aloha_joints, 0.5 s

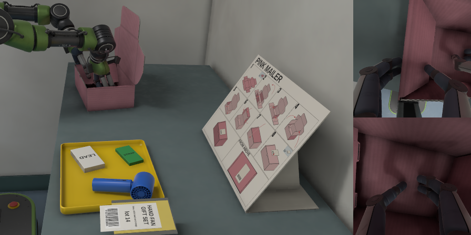R joints -18 10 75 37 -78 76, 518 -17 22, 22 1 -98, 36 -93 7, 21, tips 0 -20 146, 12 18 147, -12 18 146. L joints -3 -12 100 45 -67 81, 467 128 56, 36 -5 -93, 10 -99 9, 45, tips 0 34 144, 12 -29 146, -12 -29 146. Torso joints 738. Base. Camera 294 -1364 584, 32 85 -43, 94 -32 9
[-0.045, -0.210, 1.752, 0.793, -1.174, 1.412, 0.36, 0.000, 0.034, 0.144, 0.012, -0.029, 0.146, -0.012, -0.029, 0.146, -0.315, 0.169, 1.302, 0.653, -1.366, 1.335, 0.16, 0.000, -0.020, 0.146, 0.012, 0.018, 0.147, -0.012, 0.018, 0.146, 0.738, 0.000, 0.000, 0.000]

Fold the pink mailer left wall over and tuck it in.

[-0.234, -0.220, 1.748, 0.431, -1.007, 1.619, 0.26, 0.000, 0.028, 0.144, 0.012, -0.023, 0.146, -0.012, -0.022, 0.146, -0.317, 0.171, 1.280, 0.640, -1.349, 1.330, 0.15, 0.000, -0.017, 0.145, 0.012, 0.018, 0.147, -0.012, 0.018, 0.147, 0.737, 0.000, 0.000, 0.000]
